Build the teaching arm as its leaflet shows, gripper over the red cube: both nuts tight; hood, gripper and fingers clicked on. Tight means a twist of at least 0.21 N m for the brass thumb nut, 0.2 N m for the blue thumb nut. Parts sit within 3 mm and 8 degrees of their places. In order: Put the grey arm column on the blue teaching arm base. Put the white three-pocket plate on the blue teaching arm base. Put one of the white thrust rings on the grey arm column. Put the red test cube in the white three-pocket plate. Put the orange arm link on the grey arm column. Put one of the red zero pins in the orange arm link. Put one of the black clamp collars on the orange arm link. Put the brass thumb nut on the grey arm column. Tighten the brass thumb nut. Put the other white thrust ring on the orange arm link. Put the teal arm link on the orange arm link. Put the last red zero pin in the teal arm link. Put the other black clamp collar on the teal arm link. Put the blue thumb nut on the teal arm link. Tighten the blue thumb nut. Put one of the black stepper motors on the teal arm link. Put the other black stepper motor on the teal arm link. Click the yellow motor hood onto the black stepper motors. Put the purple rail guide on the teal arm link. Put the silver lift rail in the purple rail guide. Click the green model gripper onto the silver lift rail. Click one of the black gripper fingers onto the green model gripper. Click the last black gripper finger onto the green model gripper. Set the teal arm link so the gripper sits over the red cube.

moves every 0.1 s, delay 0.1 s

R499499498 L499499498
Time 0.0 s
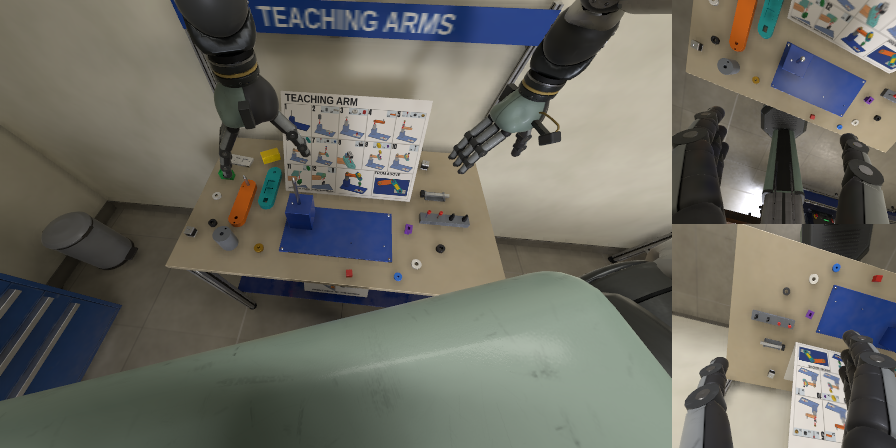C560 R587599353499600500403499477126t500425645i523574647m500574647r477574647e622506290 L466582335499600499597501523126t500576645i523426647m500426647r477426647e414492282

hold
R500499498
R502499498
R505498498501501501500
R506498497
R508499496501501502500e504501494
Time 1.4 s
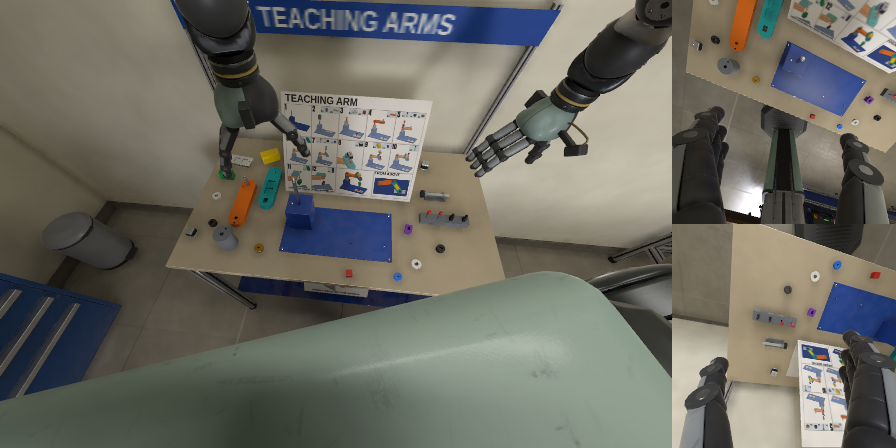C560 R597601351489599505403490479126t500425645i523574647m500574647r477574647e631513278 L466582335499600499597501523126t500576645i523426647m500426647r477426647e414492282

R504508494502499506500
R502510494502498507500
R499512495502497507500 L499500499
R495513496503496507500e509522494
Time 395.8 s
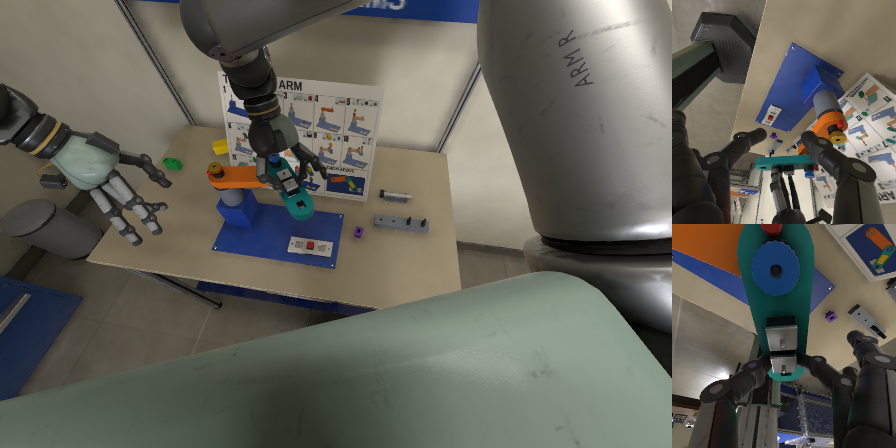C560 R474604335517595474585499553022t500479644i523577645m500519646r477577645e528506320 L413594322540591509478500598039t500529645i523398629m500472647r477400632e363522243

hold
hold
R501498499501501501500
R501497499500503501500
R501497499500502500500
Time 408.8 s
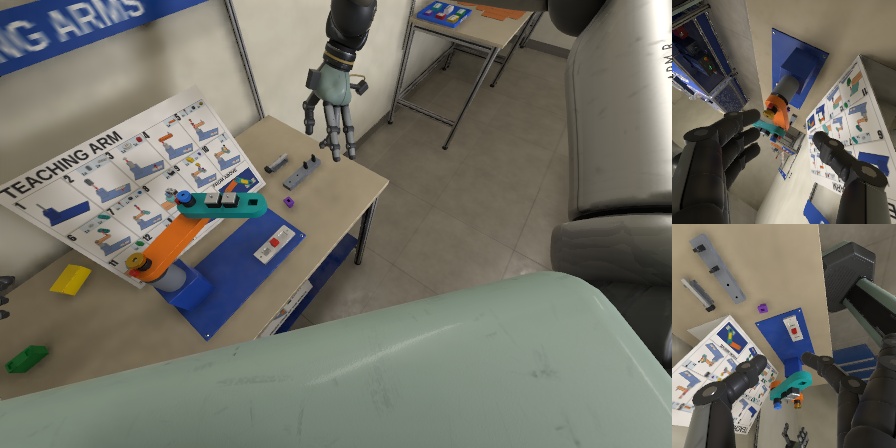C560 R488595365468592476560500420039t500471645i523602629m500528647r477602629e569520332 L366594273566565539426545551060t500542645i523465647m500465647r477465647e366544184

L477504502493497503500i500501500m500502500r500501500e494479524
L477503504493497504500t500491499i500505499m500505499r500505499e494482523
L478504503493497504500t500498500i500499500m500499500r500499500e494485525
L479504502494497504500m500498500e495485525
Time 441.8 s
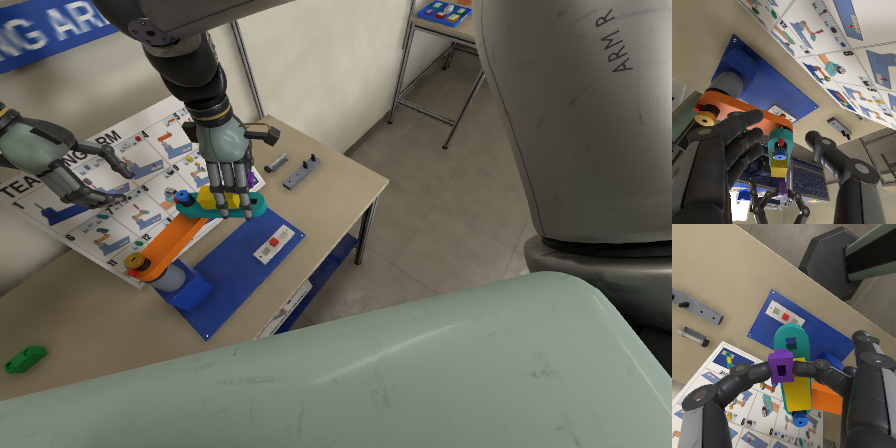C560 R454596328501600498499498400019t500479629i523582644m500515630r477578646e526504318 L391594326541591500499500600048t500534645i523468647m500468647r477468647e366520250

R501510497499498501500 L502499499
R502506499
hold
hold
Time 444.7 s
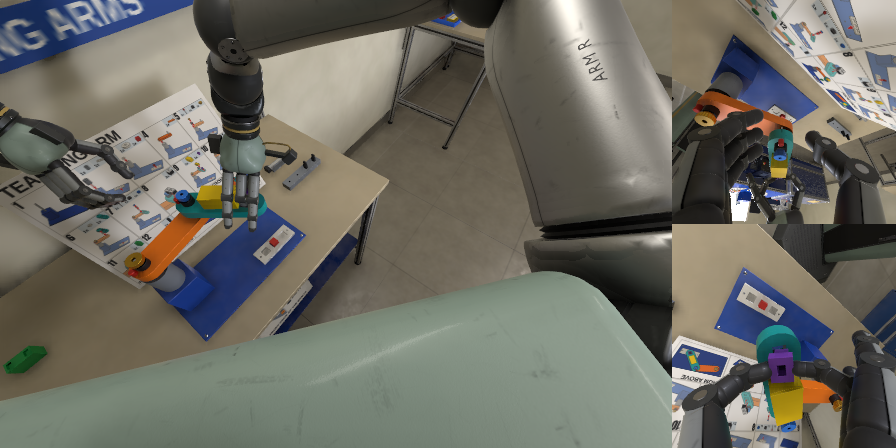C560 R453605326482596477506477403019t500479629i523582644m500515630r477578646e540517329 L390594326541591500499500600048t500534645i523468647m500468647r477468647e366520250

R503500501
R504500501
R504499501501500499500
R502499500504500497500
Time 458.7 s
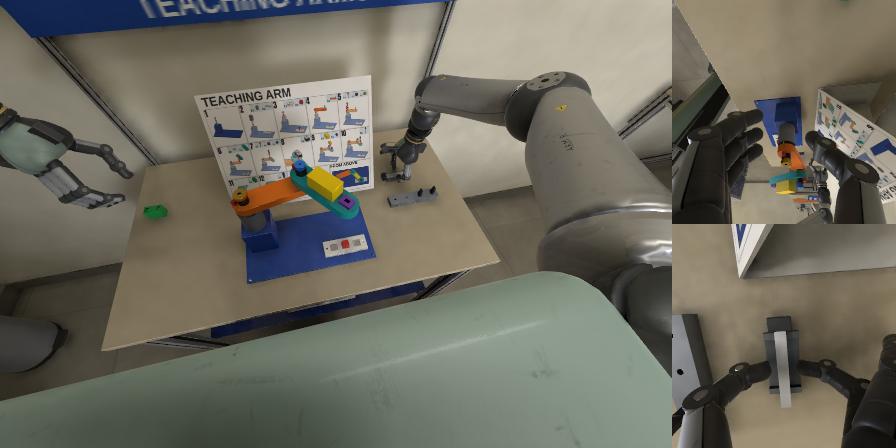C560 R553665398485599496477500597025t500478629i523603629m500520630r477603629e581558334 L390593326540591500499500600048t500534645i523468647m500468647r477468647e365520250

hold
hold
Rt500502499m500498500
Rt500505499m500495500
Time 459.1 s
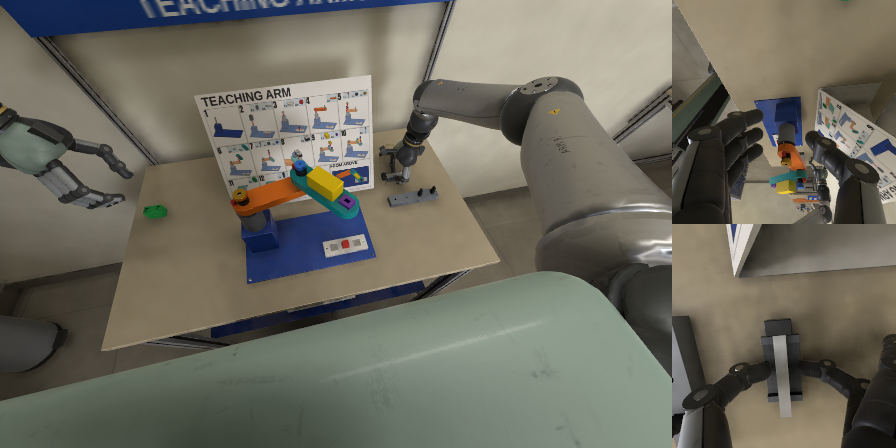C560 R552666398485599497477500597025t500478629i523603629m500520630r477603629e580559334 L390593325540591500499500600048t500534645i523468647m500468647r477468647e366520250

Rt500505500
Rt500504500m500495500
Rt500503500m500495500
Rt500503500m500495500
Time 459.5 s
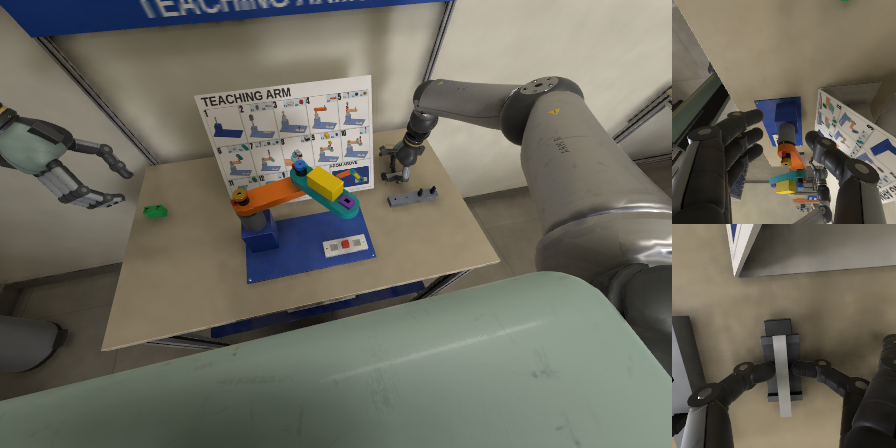C560 R552666398485599497477500597015t500482629i523603629m500515630r477603629e580559334 L390593325541591500499500600048t500534645i523468647m500468647r477468647e366520250

Rt500503500m500495500
Rt500504500m500495500
Rt500500499m500499499
Rt500503497i500497503m500494496r500498502
Rt500506495i500494505m500489492r500495504
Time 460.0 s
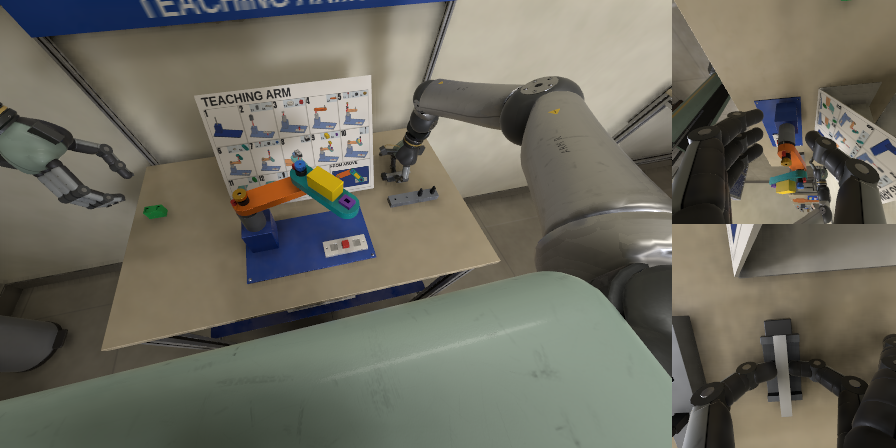C560 R552666398485599497477500597009t500485630i523603629m500511631r477603629e580559334 L390593325540591500499500600048t500534645i523468647m500468647r477468647e366520250

Rt500509494m500486491r500492506
Rt500508496i500494505m500487493r500493505
R500496498t500508496i500494505m500487493r500494505
R501492498i500493505r500494505
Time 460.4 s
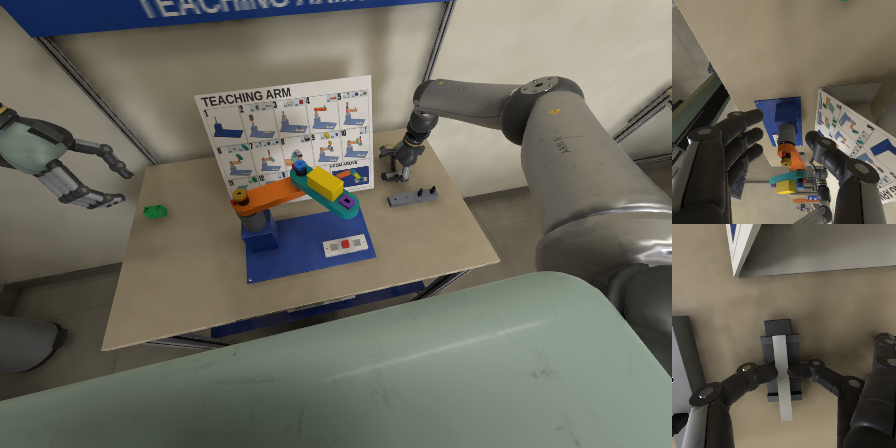C560 R552666398485599497477499597007t500485628i523597634m500510629r477598633e580559334 L390593325540591500499500600048t500534645i523468647m500468647r477468647e366520250

R501487498i500493505r500493505
R501485498i500494504r500493505
R500486499i500493504r500493504
R500489498i500495503r500494504
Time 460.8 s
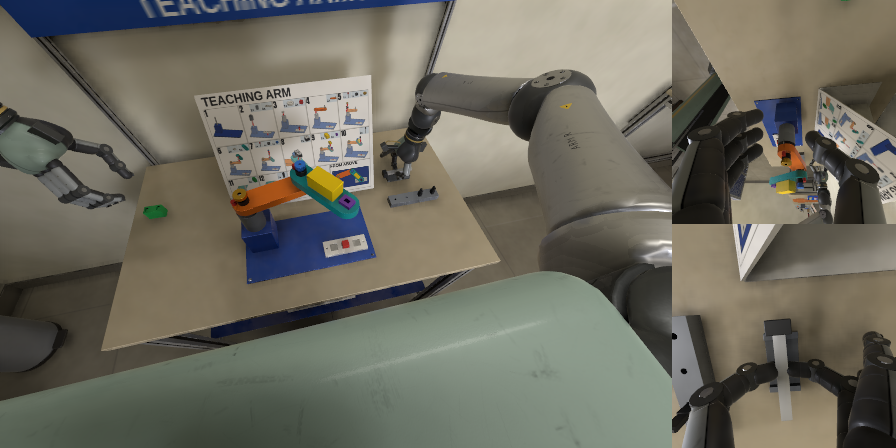C560 R553662398485599497477499597007t500485628i523590639m500509629r477590639e582556334 L390593325540591500499500600048t500534645i523468647m500468647r477468647e366520250

R500493498
Ri500496502r500496502
Rr500499501
hold
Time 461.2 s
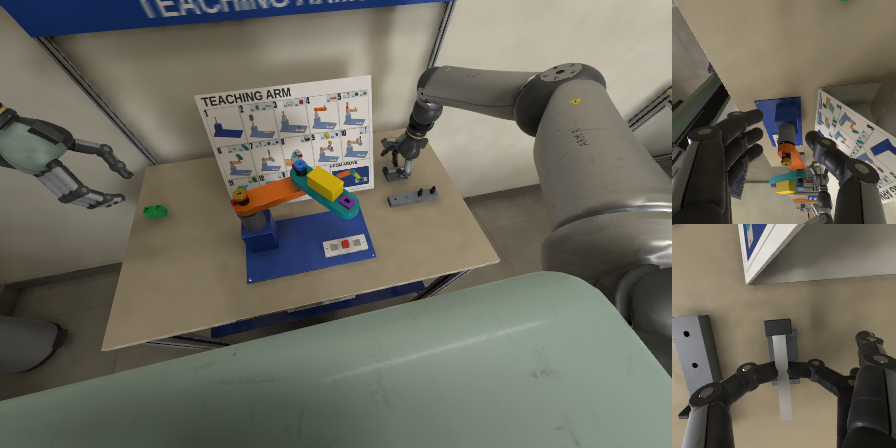C560 R552659398485599497477500597007t500485628i523584642m500509629r477584643e583554334 L390593325541591500499500600048t500534645i523468647m500468647r477468647e366520250

Ri500497501r500499500 Li500499500m500499500r500499500
Rr500503498 Lt500506502i500489501m500493502r500489502
Ri500497501 Lt500520504i500471502m500480503r500470501
Ri500498501r500500499 Lt500533502i500447493m500467502r500446492
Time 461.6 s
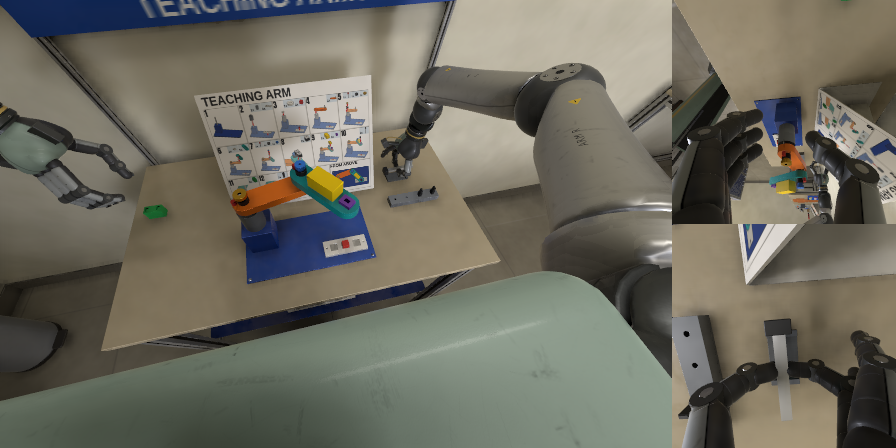C560 R552659398485599497477500597007t500485628i523580644m500509629r477583643e583554334 L390593325540591500499500600051t500535646i523466647m500467647r477466647e366520250

Ri500498501r500499501 Lt500532499i500447486m500466498r500441481
Lt500526496i500458481m500476496r500459482
Rr500497501 Lt500516496i500480488r500481488
Rr500502499 Li500488491r500492494
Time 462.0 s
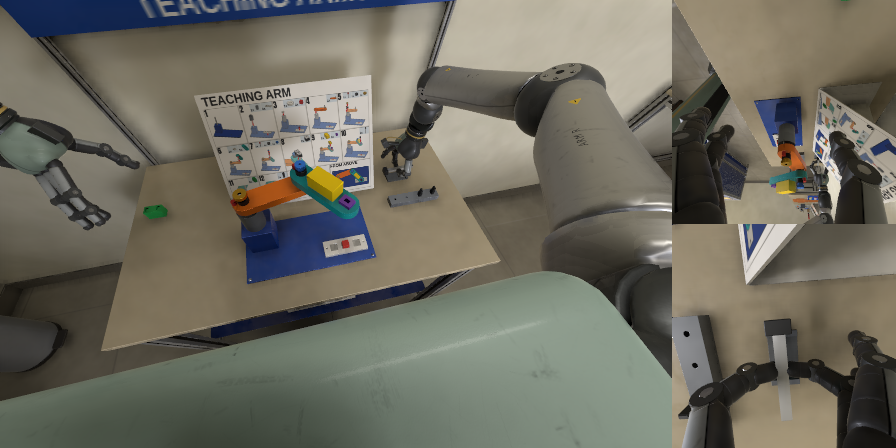C560 R552659398485599497477500597007t500485628i523578645m500509629r477586642e583554334 L390593325540591500499500600119t500567648i523409638m500431648r477405635e366520250

hold
R501498499500500501500r500499500 L502499499t500500499m500502500
R502493499r500501499 L506497498501501500500t500495500m500506500
R503487499500500502500 L511494497502503500500t500492500m500509500
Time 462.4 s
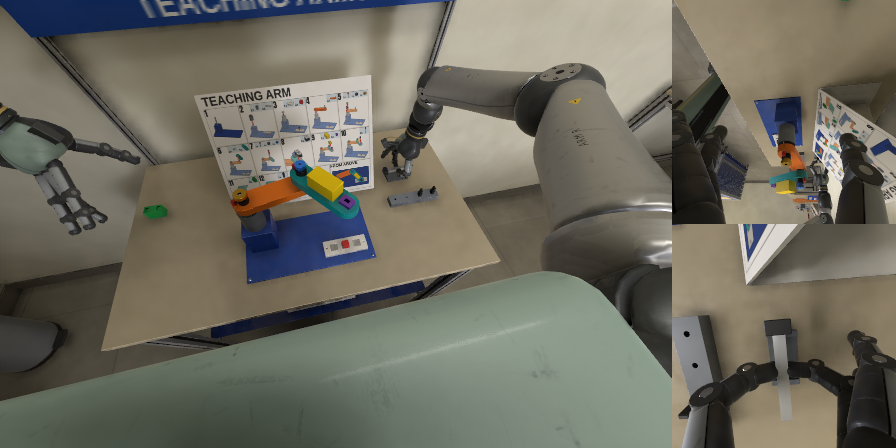C560 R552659398484599497477500597007t500485628i523578645m500509629r477587641e583554334 L390593326541591500499500600126t500575645i523397629m500427647r477397629e366520250

R504479499499500503500 L518491496504505500500t500490500m500510500
R505471499499499505500 L525489495506507500500t500490500m500510500
R506462500499498507500 L532485494508510501500t500491500m500510500
R508455498499498508500e510478495 L539482493510513501500t500493499m500511500
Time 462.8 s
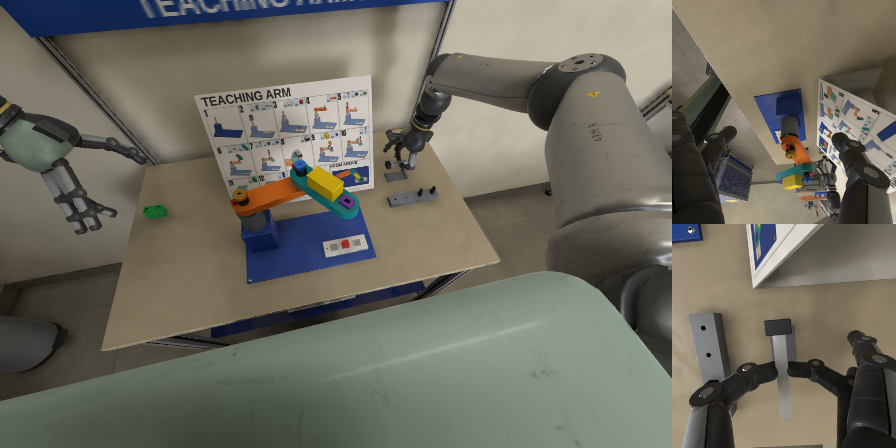C560 R553650398480598496476499597006t500485628i523578645m500509629r477583644e587550332 L398590324540591502506495600108t500564646i523397629m500439647r477397629e365520247

R503450494499498510500e514475493 L545480492513517501500t500494499m500511500
R497448488498498511500 L549478492515520501500t500494499m500512500
R487452480498498513500 L551477491517522503500t500493500m500512500
R478459472498498514500 L552478491517523504500t500492500m500512500
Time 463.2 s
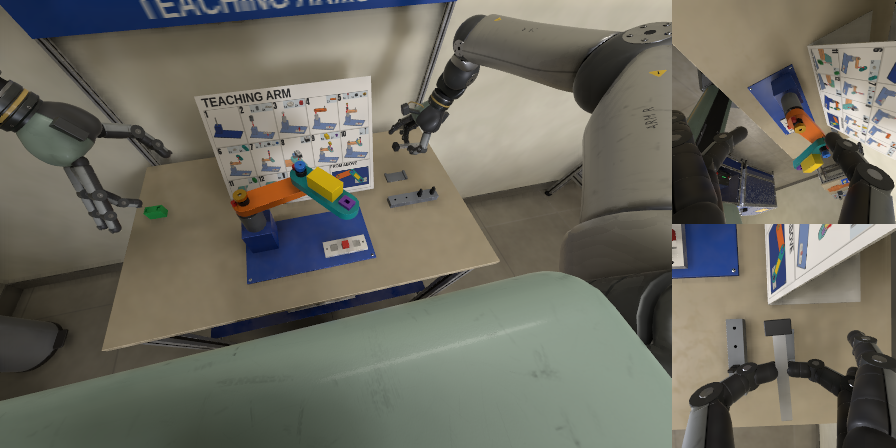C560 R554630396466594493473497596006t500486628i523578645m500509629r477583644e595541329 L416582322539591510531477592087t500557645i523397629m500452647r477397629e364519243

R472464468498497514500 L552477491518524504500t500491500m500511500e507487501
R469469466498497514500 L552477491518524504500t500491500m500512500e509484503
R466473464498497515500 L551477491517523505500t500491500m500511500e511482507
R464475463498497516500e524508482 L549477491517522506500t500491500m500505500e514479511
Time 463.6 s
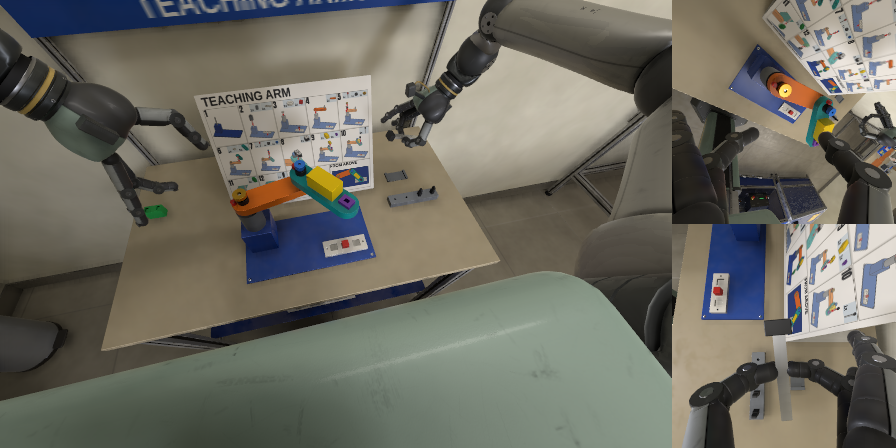C560 R543613383448585490471494595006t500486628i523578645m500509629r477583644e608539320 L439572319538590520562459566066t500548645i523397629m500465647r477397629e366513243

R464479463499498516500e522510482 L546479492515519506500t500491500m500504500e515479512
R463480462499498516500 L543481493513517505500t500490500e517479512
R463482462499498516500 L537484493510514504500t500489500
R462482462499498516500 L532485493508511504500t500497500m500505499
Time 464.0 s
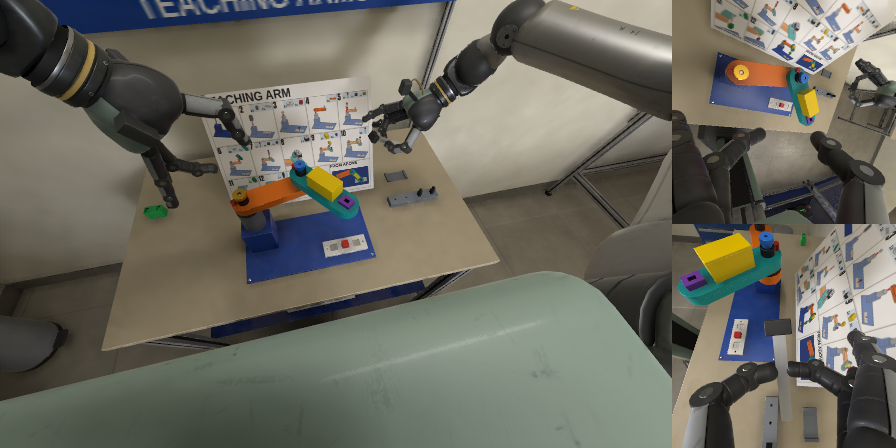C560 R526603367431571486469489594006t500486628i523578645m500509629r477583644e619543312 L459563317536588529582455534049t500539645i523397629m500472647r477397629e373503248

R462482462499498516500 L527487495506508503500t500488497i500503502m500520494r500502502
R461481461499498515500 L522490495505506502500t500498500i500501500m500500499r500500499
R461481462499498515500 L515493496504504501500t500498500m500497501
R461482462500499514500e505508496 L509494497502503500500t500499501i500498498m500490503
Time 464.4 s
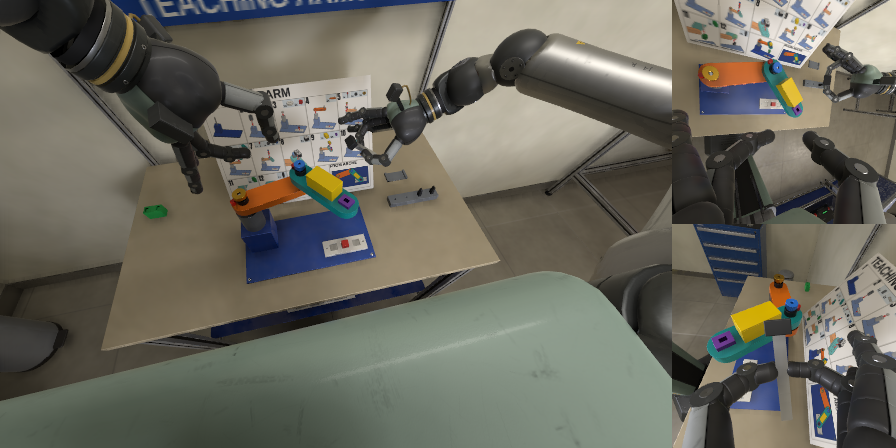C560 R510594350417553483469483594006t500486628i523578645m500509629r477583644e625549306 L472558315536587533588457518029t500530644i523399631m500483644r477399630e380496252

R462483463500499513500e501506498 L504497498i500499499r500496496
R464483465500499512500 Lr500496496
R467485468500500510500 Lr500496496
R472486473500500508500 Lm500499500
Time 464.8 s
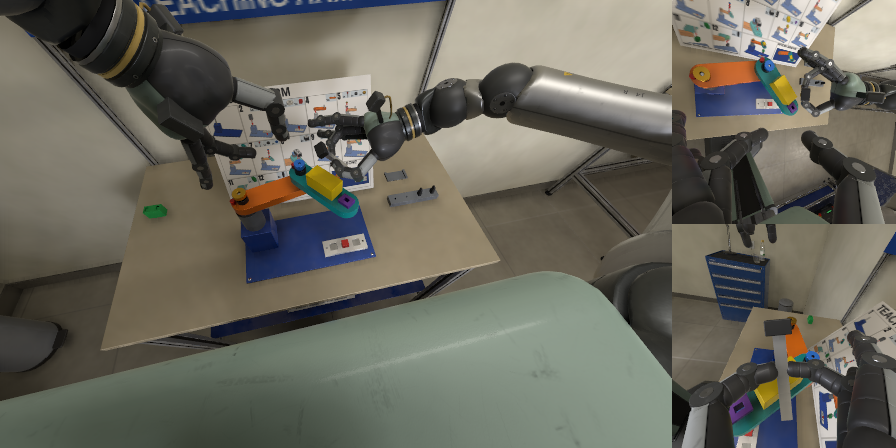C560 R494585335409537481471478593006t500486628i523578645m500509629r477583644e626551305 L475556314536587534589457515038t500529645i523398629m500474647r477401632e381495253

R478489477499499506500
R482490481500500505500 Li500500501
R487493486500500504500 Lr500496496
R491495490 Li500500501
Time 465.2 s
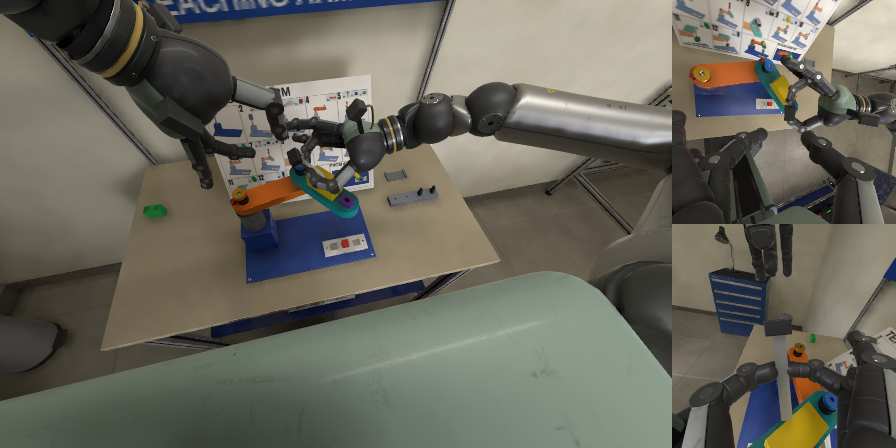C560 R484580325406528481473475593006t500486628i523578645m500509629r477583644e624554307 L475556315537587534589457515038t500529645i523398629m500473647r477401633e381495253

R495497495500500501500
Lr500496496
Li500499499
hold
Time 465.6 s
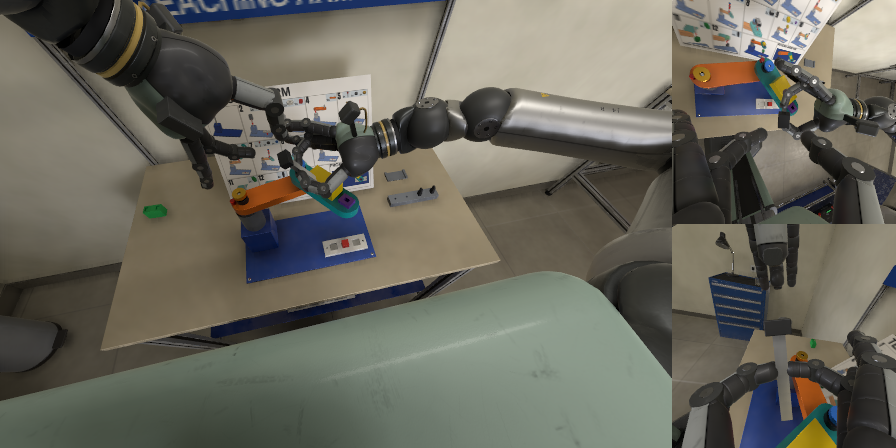C560 R482579322405526480474475593006t500486628i523578645m500509629r477583644e623554308 L475556314537587534589457515038t500529645i523399631m500473647r477402633e381495253

Li500498498r500496496
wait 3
Li500497497r500496496
R500500498 L498499498
hold
hold
R499499499 Lr500496496
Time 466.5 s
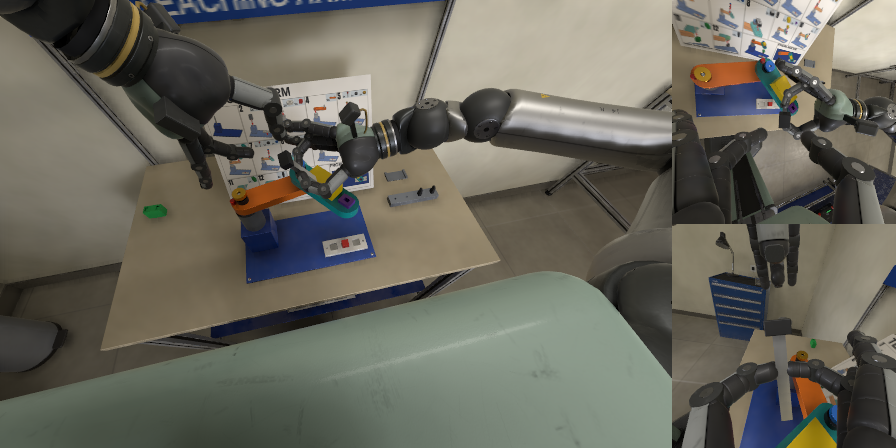C560 R482579322405526480474475593006t500486628i523578645m500509629r477583644e623554308 L474556314537587534589457515038t500529645i523399631m500473647r477402633e381495252

hold
Re499496501 L500500499t500498500i500498498m500502500r500495496e500495504
L502503500t500497499m500505499
L504508501t500499500m500501500
L506515502t500499500i500497497m500501500r500497497
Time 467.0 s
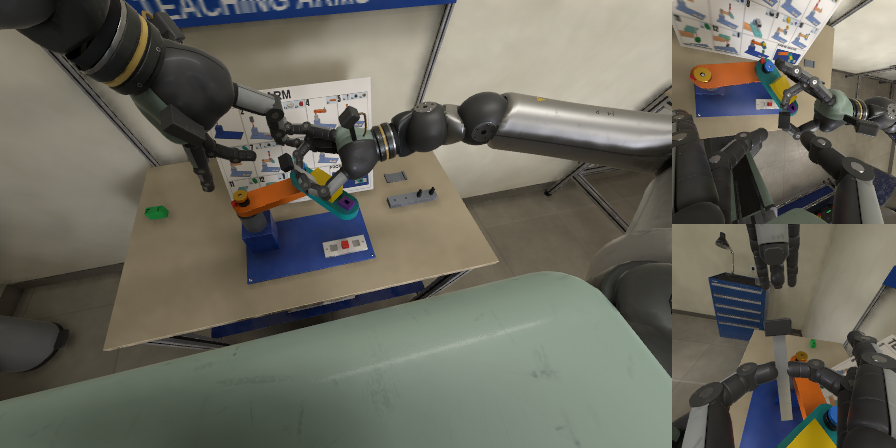C560 R481581322405526480474475593006t500486628i523578645m500509629r477583644e623555309 L475559315537587534589457515035t500528645i523400631m500475647r477400632e381496254

L508519504m500499500
L508519505r500498498
L507515504500500500500r500497497
L505510502
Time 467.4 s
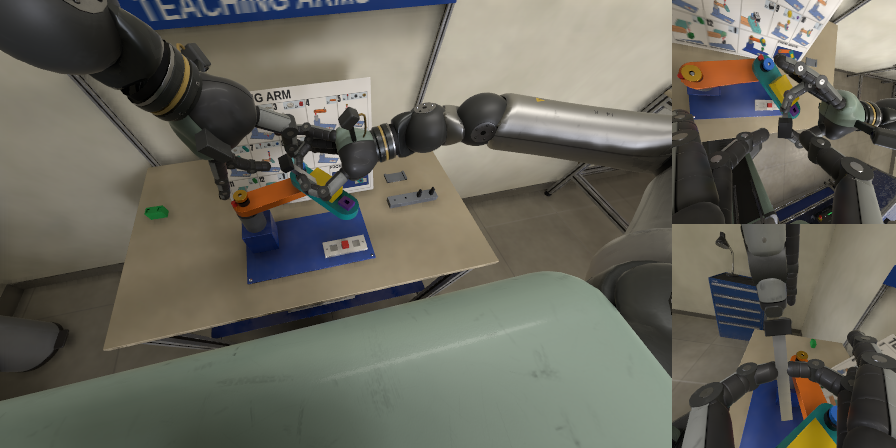C560 R481581322405526480474475593006t500486628i523578645m500509629r477583644e622555308 L478566317536587534589457515034t500527645i523400631m500475646r477400631e383497259

L503506501
L501503500
hold
hold
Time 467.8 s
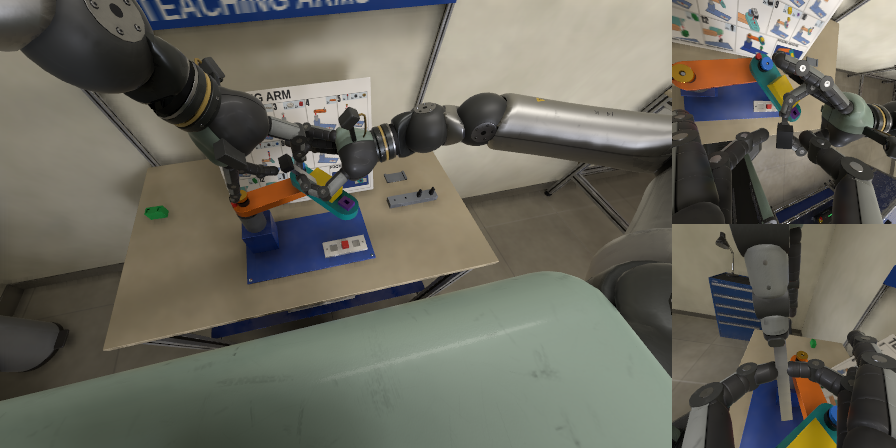C560 R481581322405526480474475593006t500486628i523578645m500509629r477583644e622555308 L479570318536587533589457515034t500527645i523400631m500475646r477400631e385498263

Lt500499500i500497498m500501500r500498498
Lt500495500m500504500
hold
Lt500495500m500505500
Lt500495500m500505500r500497497
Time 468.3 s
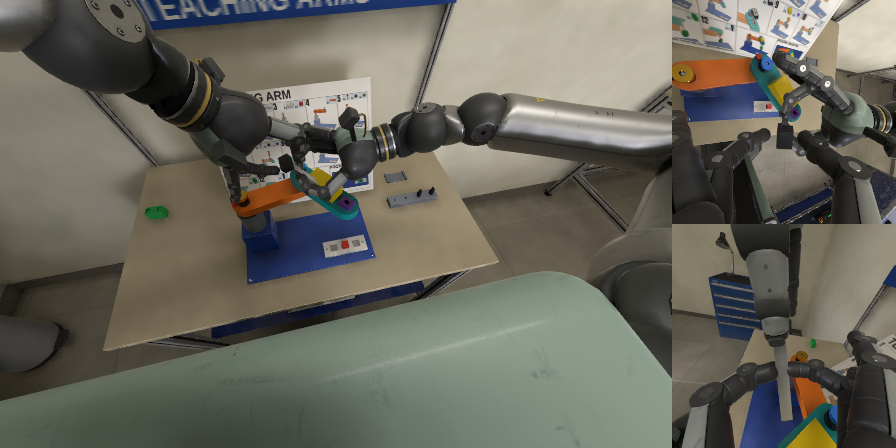C560 R481581322405526480474475593006t500486628i523578645m500509629r477583644e622555308 L479570318536587533589457515029t500524645i523398630m500478646r477400632e385498263

Lt500495500
Lt500495500m500505500
Lt500495500m500505500
Lt500495500
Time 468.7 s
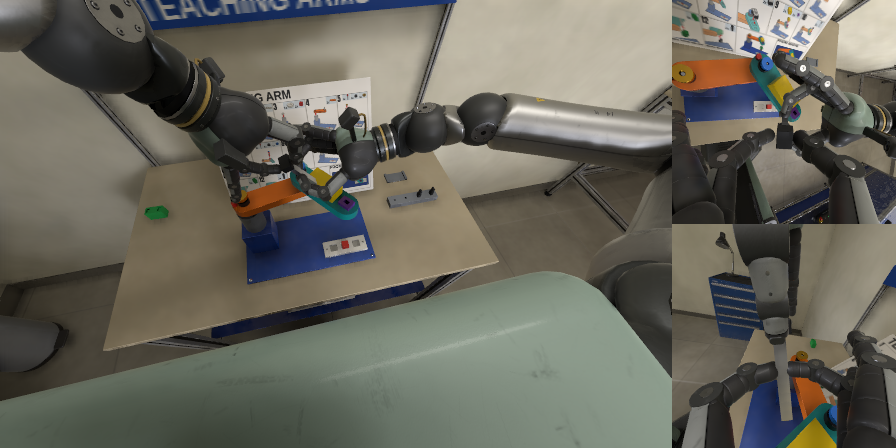C560 R481581322405526480474475593006t500486628i523578645m500509629r477583644e623555308 L479570318536587533589457515019t500519645i523397629m500482646r477401632e385498263

Rt500508497m500486492r500506496 Lt500499500m500501500
Lt500495498i500502502m500509497r500498498
Lt500490495i500506505m500517492r500501500
Lt500486493m500523489r500504503
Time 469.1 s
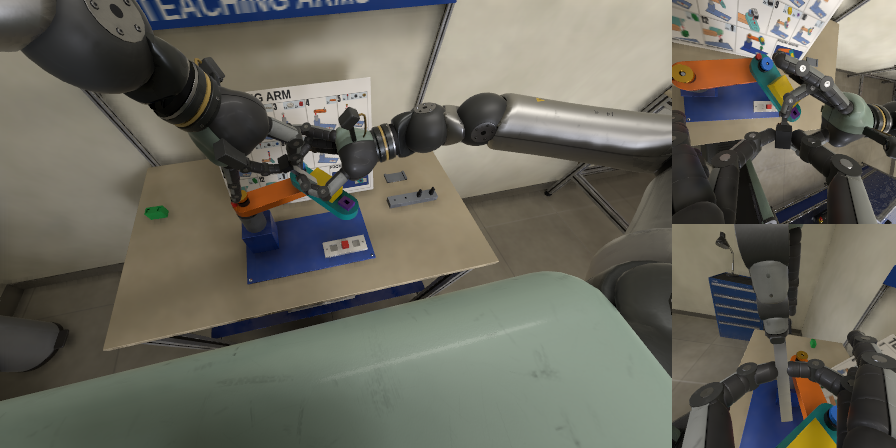C560 R481581322405526480474475593006t500485628i523578645m500509630r477583643e623555308 L479570318536587533589457515015t500517645i523398629m500484647r477401633e385498263

Li500506505m500521490r500505504
Lt500486494i500506505m500522490r500504503
Li500507505r500503502
Li500507505
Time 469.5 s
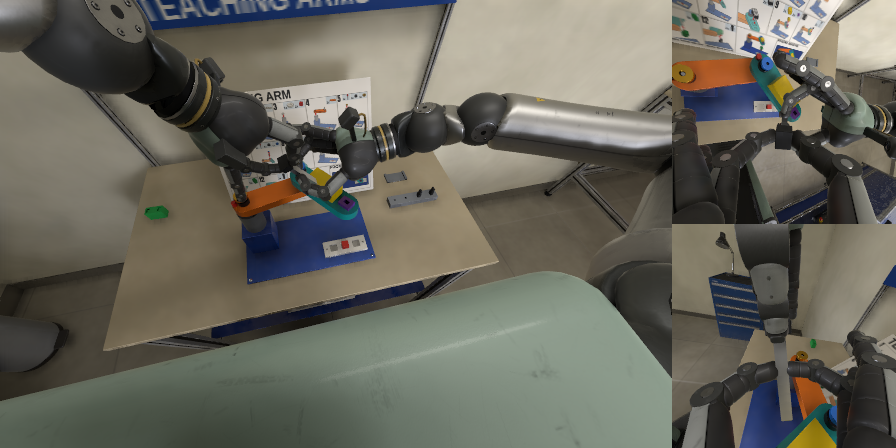C560 R481581322405526480474475593006t500486628i523578645m500509630r477584643e623555308 L479570318536587533589457515012t500515644i523404635m500485646r477408638e385498263

Li500506504r500502501
Li500507504r500503502
Rt500506497m500489494r500505497
Rt500502499m500495498r500502499 Lr500504502
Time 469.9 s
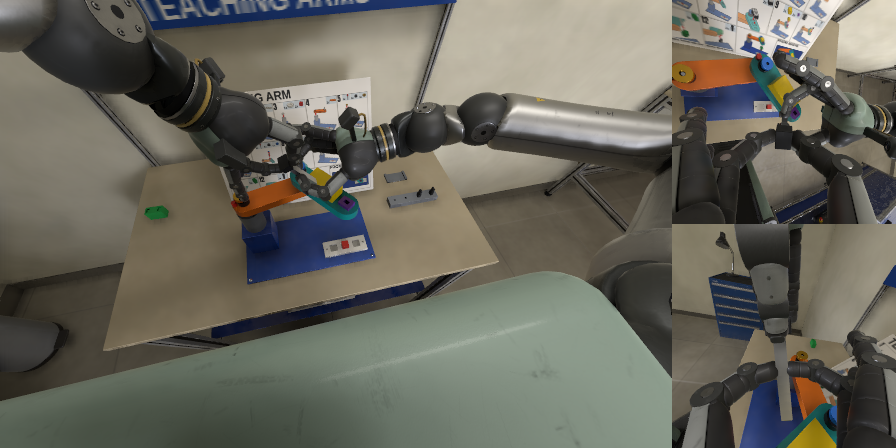C560 R481581322405526480474475593006t500486628i523578645m500509630r477584643e623555308 L479570318536587533589457515012t500515644i523412640m500486646r477411640e385498263

Rt500499500m500499500r500499500 Li500504502r500501501
Rm500501500r500498501 Li500504502r500501500
Rt500499500 Li500504502r500501501
Rm500501499r500498502 Li500504502r500499499
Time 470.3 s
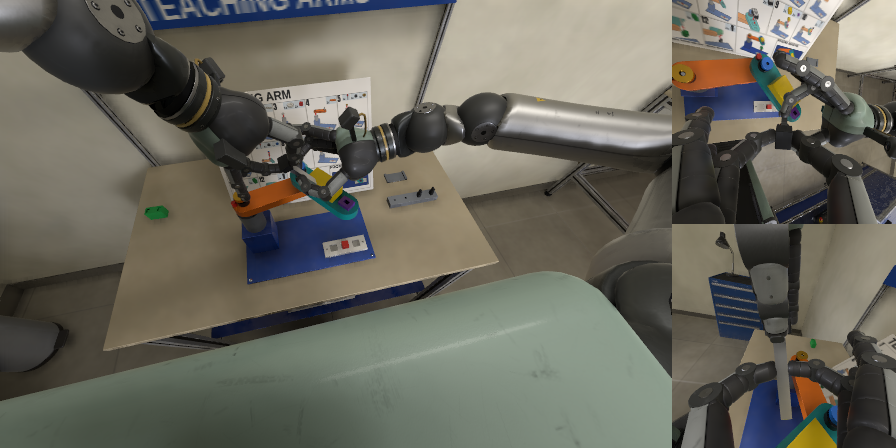C560 R481581322405526480474475593009t500484629i523578645m500511631r477584643e623555308 L479570318536587533589457515012t500515644i523418643m500486646r477413641e385498263

Rt500497499i500505498m500503499r500501499
Rt500493500i500510495m500508499r500508495
Rt500491500i500514492m500510500r500511492
Rt500495501i500516489m500507501r500516489
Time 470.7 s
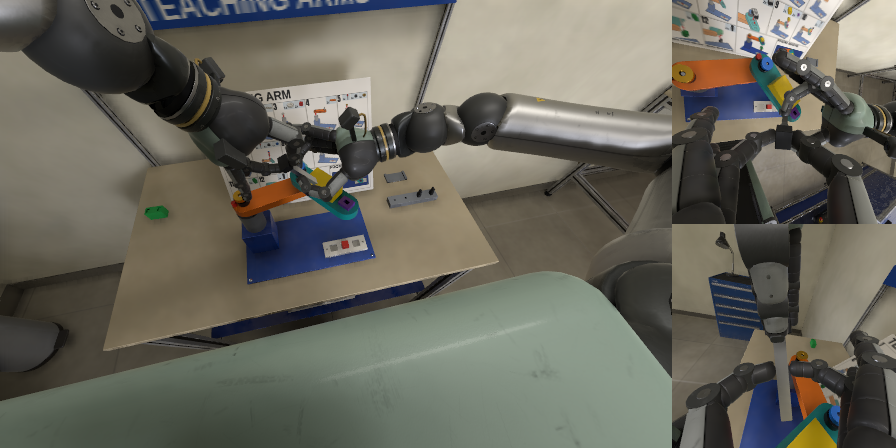C560 R481581322405526480474475593015t500482628i523582644m500514630r477583644e623555308 L479570318536587533589457515012t500515644i523421645m500486646r477416643e385498263

Rt500499500i500513491m500503501
Ri500511492r500508494
Ri500507495
Rr500504496
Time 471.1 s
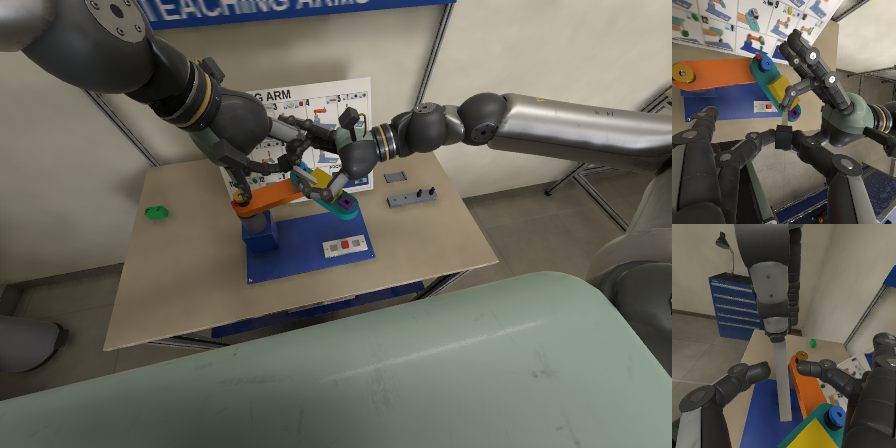C560 R481581322405526480474475593026t500477628i523599632m500521630r477597634e623555308 L479570318536587533589457515012t500515644i523421645m500486646r477416643e385498263

Ri500501499r500504496
Ri500501499
Rr500507494
Ri500502498
Rr500504496
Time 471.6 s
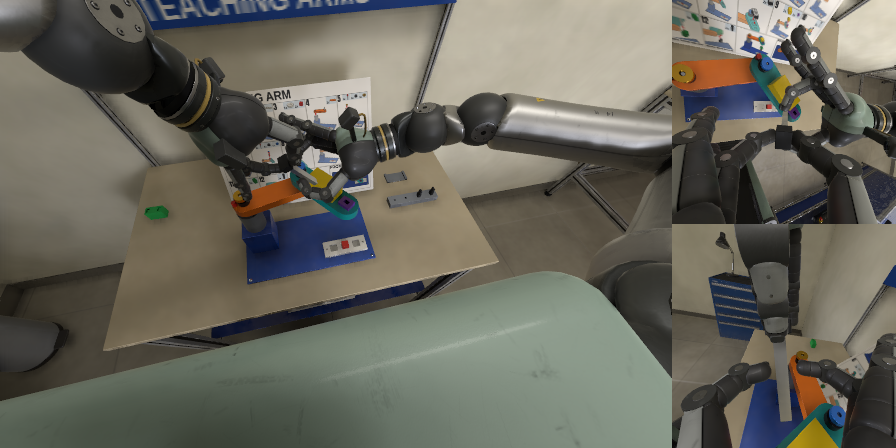C560 R481581322405526480474475593025t500478628i523601631m500520630r477600632e623555308 L479570318536587533589457515012t500515644i523421645m500486646r477416643e385498263

R504498499
R509497500
R516495502r500501499
R522495504502499500500
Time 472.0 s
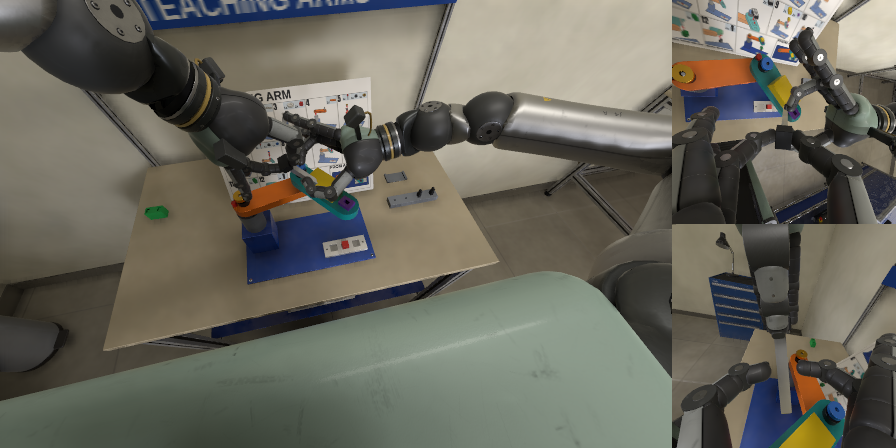C560 R484580323405526480474475593025t500478628i523601631m500520630r477602630e624555307 L479570318537587533589457515012t500515644i523421645m500486646r477416643e385498263

R524497506508497499500
R523500508516495498500
R522504510521492497500
R522507512524490496500 L499500499
